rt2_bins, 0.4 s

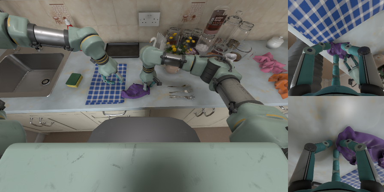R 489 -23 925, 0 0 -100, -17 99 0, 23, tips 0 -19 146, 16 10 146, -17 10 146. L 464 151 1020, 8 -17 -98, 100 0 8, 33, tips 0 24 147, 21 -12 147, -21 -12 146. Base. Head 0 60. Camera 92 1 1485, 50 0 -87, 0 -100 0

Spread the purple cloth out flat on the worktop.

0 128 128 128 128 128 128 234 128 133 128 123 125 128 132 125 128 128 128 128 128 128 128 197 128 128 128 128 128 128 128 128 128 128 128 128 128 128
